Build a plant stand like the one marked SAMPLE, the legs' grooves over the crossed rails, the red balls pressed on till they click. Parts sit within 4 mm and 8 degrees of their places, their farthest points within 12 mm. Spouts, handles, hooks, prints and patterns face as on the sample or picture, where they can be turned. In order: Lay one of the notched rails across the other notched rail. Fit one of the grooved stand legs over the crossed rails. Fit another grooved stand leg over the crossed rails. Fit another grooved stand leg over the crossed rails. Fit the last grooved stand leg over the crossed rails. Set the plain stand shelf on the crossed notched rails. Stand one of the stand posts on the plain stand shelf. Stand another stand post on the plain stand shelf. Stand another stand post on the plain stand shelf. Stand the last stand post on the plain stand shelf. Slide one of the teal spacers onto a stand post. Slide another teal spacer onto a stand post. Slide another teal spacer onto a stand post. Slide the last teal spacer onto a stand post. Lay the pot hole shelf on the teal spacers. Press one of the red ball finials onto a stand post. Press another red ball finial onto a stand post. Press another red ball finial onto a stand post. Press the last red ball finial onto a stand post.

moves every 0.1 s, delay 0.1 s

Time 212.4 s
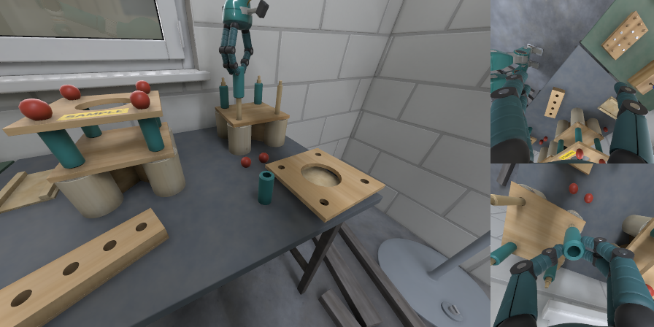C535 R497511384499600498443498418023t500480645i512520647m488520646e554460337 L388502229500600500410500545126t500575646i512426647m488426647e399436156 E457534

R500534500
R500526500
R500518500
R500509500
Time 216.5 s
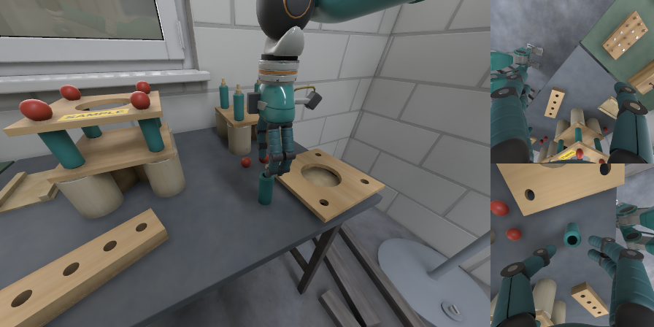C535 R514546321499600500528500404048t500467645i512532647m488532647e586468332 L388502229500600500410500545126t500575646i512426647m488426647e399436156 E457534

R500505500
R500511500t500504500i500495500m500496500
R500518500500500499500t500512500i500487500m500488500
R499521500m500488500
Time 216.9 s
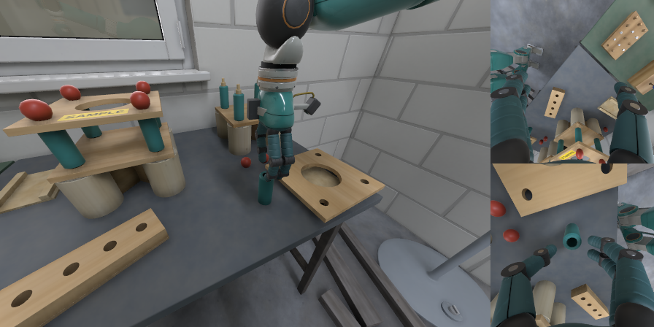C535 R514549321499600500528500404044t500469645i512530647m488530647e586469332 L388502229500600500410500545126t500575646i512426647m488426647e399436156 E457534

R499519500t500511500i500493500m500489500
R500513500t500509498i500492498m500492498
R501507500t500521491i500482493m500484494
R501503500t500532483i500473488m500475489
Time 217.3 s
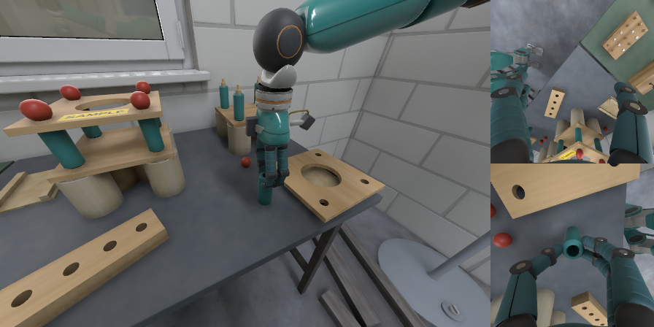C535 R514556321500600500528500404025t500478646i512521647m488520647e584474333 L388502229500600500410500545126t500575646i512426647m488426647e399436156 E457534

Rt500531484m500477490
Rt500531484i500473489m500475490
hold
R500500500t500531483m500475489
R500495500
R500486501501501500500
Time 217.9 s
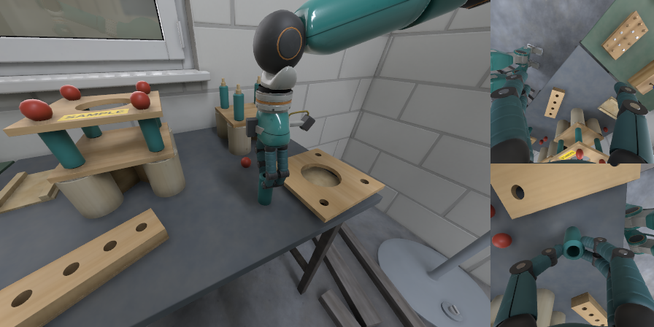C535 R514556321500600500528500404023t500480645i512520646m488520646e584474333 L388502229500600500410500545126t500575646i512426647m488426647e399436156 E457534

R501474504501502500500
R503465511500505500500i500472488m500474489
R506462525500510500500
R508463538500516500500
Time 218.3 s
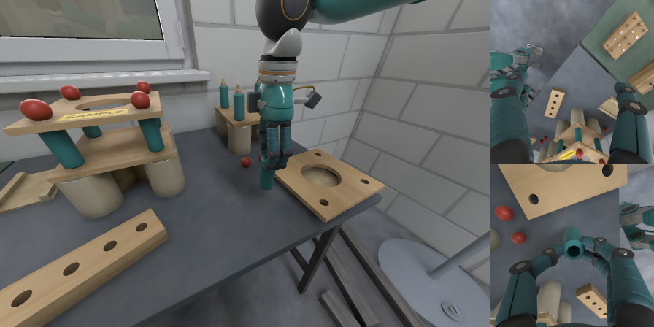C535 R515544324500600500522500403023t500480644i512520646m488520646e587468332 L388502229500600500410500545126t500575646i512426647m488426647e399436156 E457534

R510464546500519500500
R511465549500520500500e509478495
R512465550500521500500
R511466550500521500500
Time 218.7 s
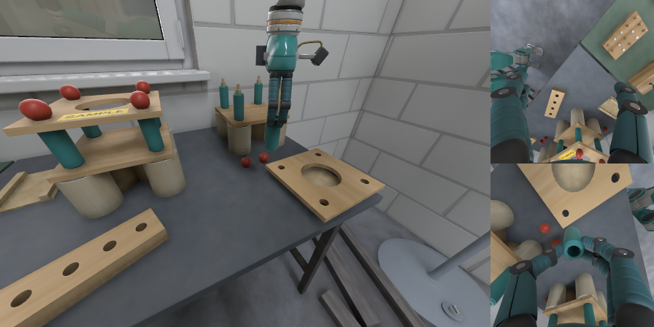C535 R519528344500600500494500400023t500480644i512520646m488520646e592458330 L388502229500600500410500545126t500575646i512426647m488426647e399436156 E457534

R511465550500521500500
R511466550500521500500
R511466550500521500500
R511467549501521499500
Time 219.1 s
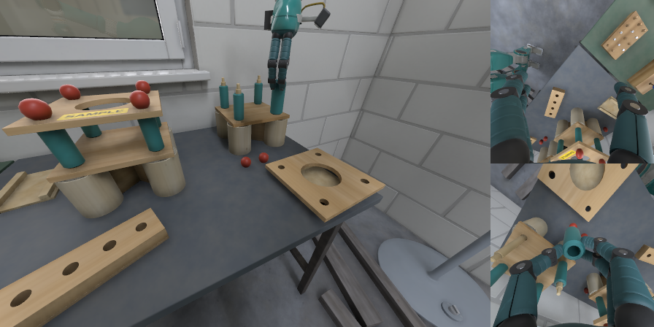C535 R524513366500600500463500407023t500480644i512520646m488520646e590454330 L388502229500600500410500545126t500575646i512426647m488426647e399436155 E457534

R511467550501521499500
R511467549501520500500
R510470545501519500500
R508475539501517500500
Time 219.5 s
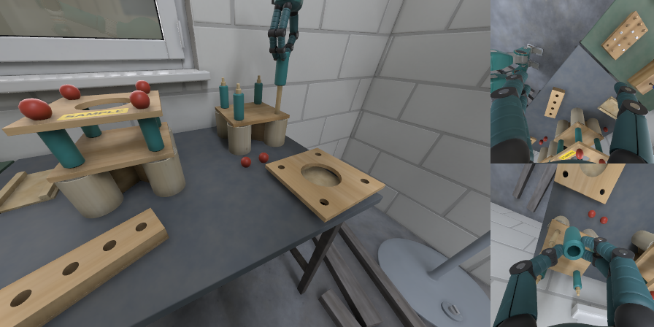C535 R528499388500600500437500423023t500480644i512520646m488520646e581453333 L388502229500600500410500545126t500575646i512426647m488426647e399436156 E457534

R506484531500513499500
R505493522500509499500
R503505512501504499500
R501511505
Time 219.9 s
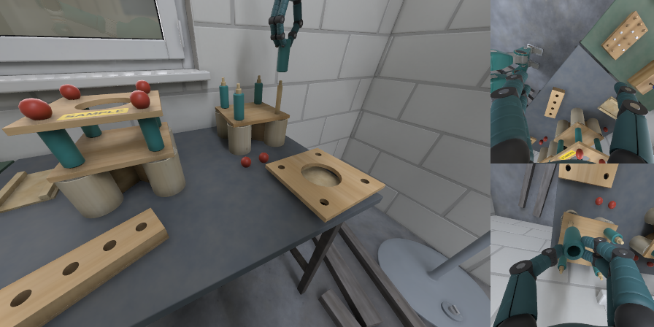C535 R530493399500600499424500435023t500480644i512520646m488520646e567451336 L388502229500600500410500545126t500575646i512426647m488426647e399436156 E457534

R501509501
R500503500501501500500
hold
R500500500500500500500
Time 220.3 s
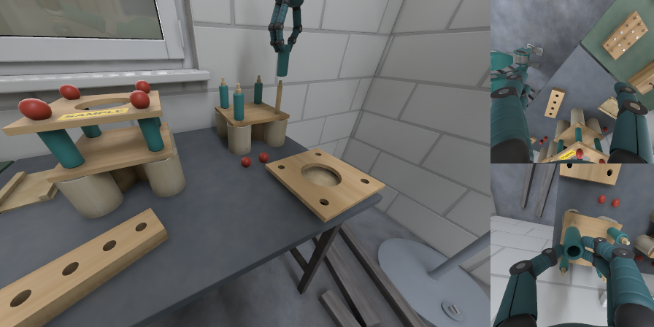C535 R531496400501600501424501435023t500480644i512520646m488520646e567453336 L388502229500600500410500545126t500575646i512426647m488426647e399436156 E457534

hold
hold
R500505501499500501500
R500511502498500502500
R501515502498500502500
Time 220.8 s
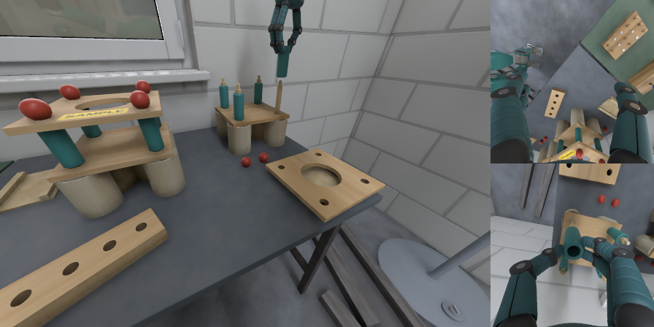C535 R531497400500600500424499435023t500480644i512520646m488520646e567453336 L388502229500600500410500545126t500575646i512426647m488426647e399436156 E457534

R500517500
R500521500e506506500
R500525500
R500530499
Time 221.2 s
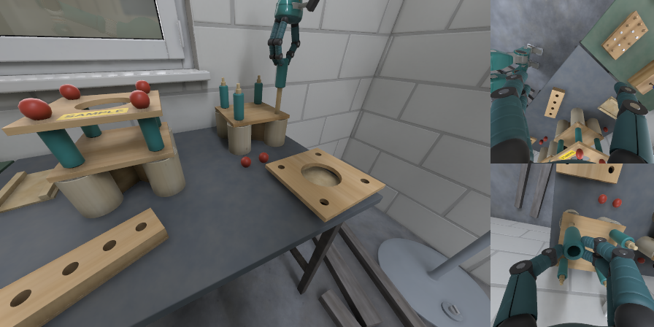C535 R531506400498600498424498435023t500480644i512520646m488520646e568456336 L388502229500600500410500545126t500575646i512426647m488426647e399436156 E457534

R500534499
R500535500
R500533500
R500527500
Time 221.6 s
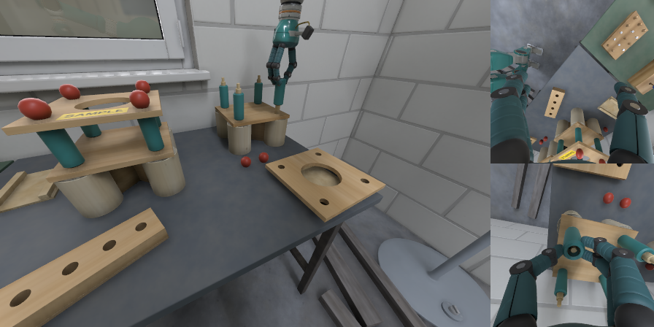C535 R531520400498600498424497435023t500480644i512520646m488520646e570462336 L388502229500600500410500545126t500575646i512426647m488426647e399436155 E457534

R500518500
R500509500
hold
hold
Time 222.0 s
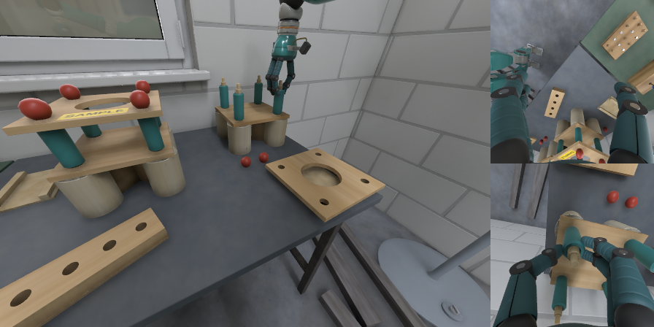C535 R531527400498600498424497435023t500480644i512520646m488520646e570466337 L388502229500600500410500545126t500575646i512426647m488426647e399436156 E457534

Rt500531484i500471487m500473488
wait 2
R500501500t500517493i500485495m500486495
R500499500t500500499i500499500m500499500
Rt500499500i500501500m500501500
Rt500498500i500503500m500503500
Rt500498500i500504500m500504500
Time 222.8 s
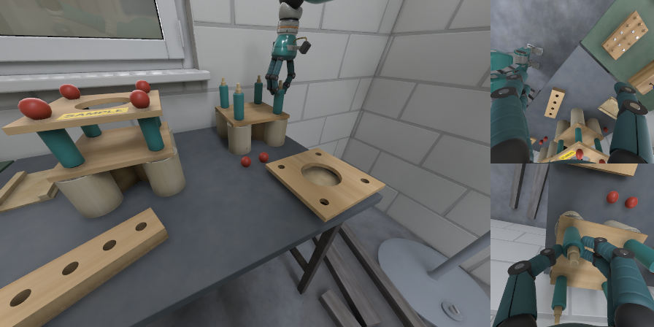C535 R531526400498600498424497435027t500478644i512521647m488521646e570466337 L388502229500600500410500545126t500575646i512426647m488426647e399436156 E457534

R500498500t500492500i500508500m500509500
R500493500t500490501i500509500m500509500
R500486500t500492501
R500475500
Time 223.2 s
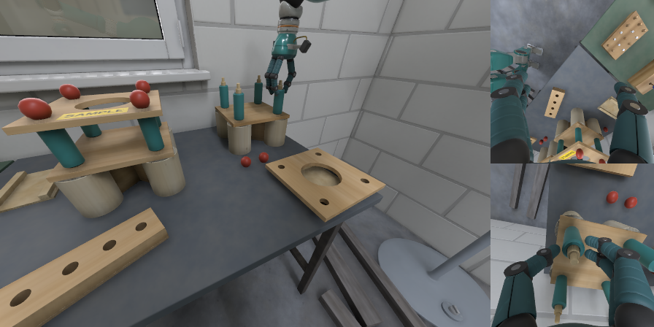C535 R531525400498600498424497435041t500471645i512529647m488529647e570465337 L388502229500600500410500545126t500575646i512426647m488426647e399436155 E457534

R500467500t500496500i500503500m500504500
R500467500t500489500i500511500m500511500
R500474499500501500500t500488500i500512500m500512500
R501488496500505500500
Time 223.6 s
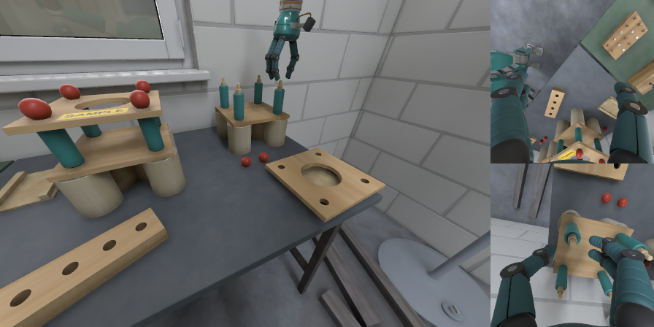C535 R531513400498600498424497435054t500464645i512535647m488535647e570460336 L388502229500600500410500545126t500575646i512426647m488426647e399436156 E457534

R503502491500510500500e515496497
R505515484500518500500
R506523478500526500500
R508531472499533499500
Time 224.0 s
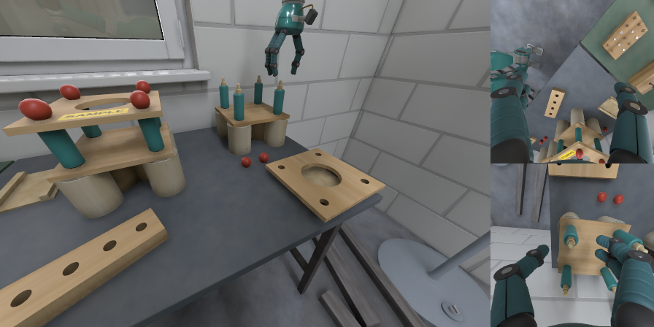C535 R532512396498600499415498448072t500455645i512544647m488544647e576459335 L388502229500600500410500545126t500575646i512426647m488426647e399436155 E457534

R509534468500537500500
R510536466500539500500
R510536465500540500500
R509537465499540500500
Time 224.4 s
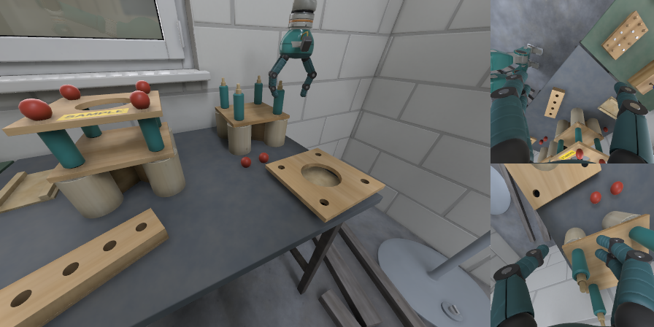C535 R536527383498600501400498498072t500455645i512544647m488544647e590460331 L388502229500600500410500545126t500575646i512426647m488426647e399436156 E457534

R509537466499540501500e517494491
R510537466500540501500e516495491
R510535467500539501500e514499492
R508531471500534501500e509502495
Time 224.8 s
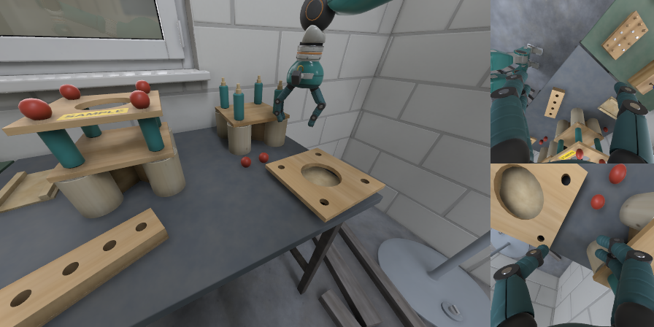C535 R540543368498600502416498554072t500455645i512544647m488544647e599458326 L388502229500600500410500545126t500575646i512426647m488426647e399436156 E457534

R507526477500528500500e507502496
R504519483500521500500e502502499
R503512489500514501500e503501498
hold
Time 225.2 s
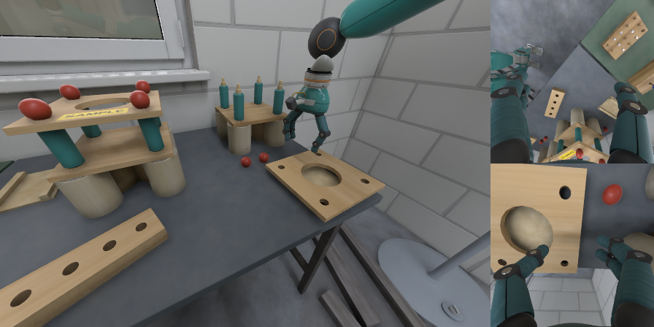C535 R543554358499600503446497584072t500455645i512544647m488544647e602459325 L388502229500600500410499545126t500575646i512426647m488426647e399436155 E457534

R500500499500502500500
hold
hold
hold
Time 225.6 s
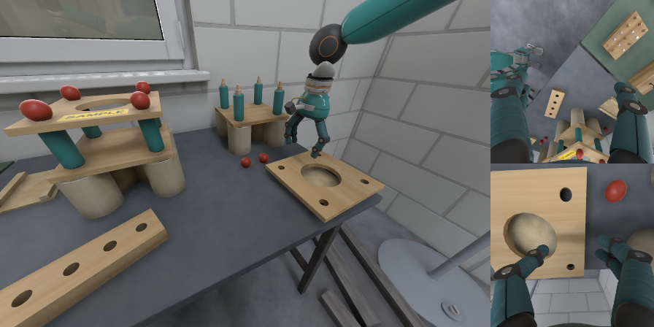C535 R544556356498600503451497587072t500455645i512544647m488544647e602460325 L388502229500600500410500545126t500575646i512426647m488426647e399436156 E457534

hold
R501506500
R500514500
R500522500
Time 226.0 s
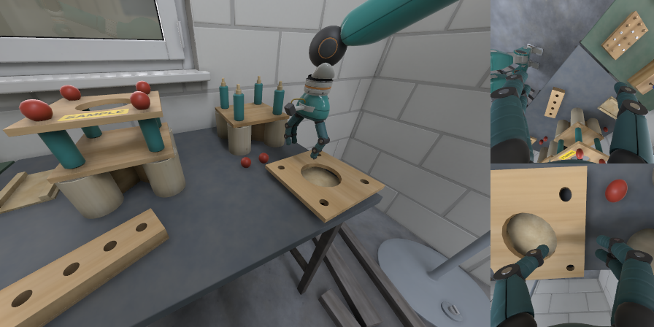C535 R544558356498600503451497587072t500455645i512544647m488544647e602460325 L388502229500600500410500545126t500575646i512426647m488426647e399436156 E457534

R500525501t500504500i500496500m500496500
R500522500t500512500i500488500m500488500
R500515501500500500500t500512500m500488500
R501508500t500512500i500488500m500488500
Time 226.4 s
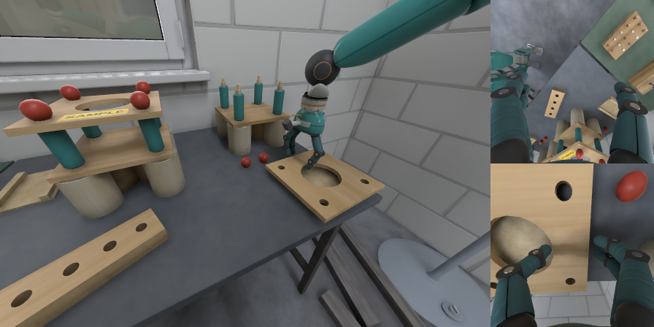C535 R543567356498600502451497587059t500462646i512538647m488537647e600466326 L388502229500600500410500545126t500575646i512426647m488426647e399436156 E457534

Rt500503499i500499499m500499499
Rt500517495i500488497m500488497
Rt500532488i500476493m500476493
Rt500538484i500470491m500470491
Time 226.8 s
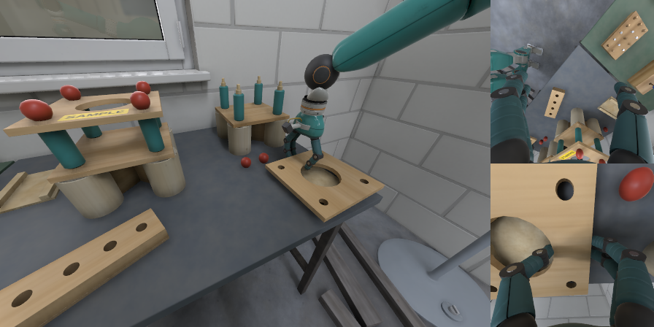C535 R544568356498600502451497587051t500466645i512534646m488534646e600467326 L388502229500600500410500545126t500575646i512426647m488426647e399436156 E457534

Rt500536485
Rt500539484i500467490m500467490
R500499500
R500494500
R499487500
R498478502500497500500
